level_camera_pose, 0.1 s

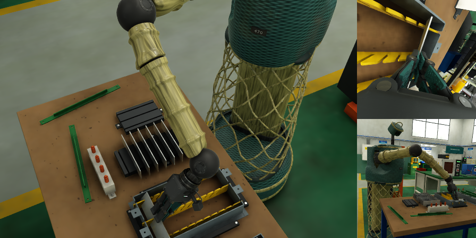R -59 1107 573, -58 76 -28, -68 -65 -34, 2. Base. Camera 1166, 0 76 65, 100 0 0
R485777393442576472432435466002 B500500500

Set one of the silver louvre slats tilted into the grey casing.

R485777393442576472432435466000
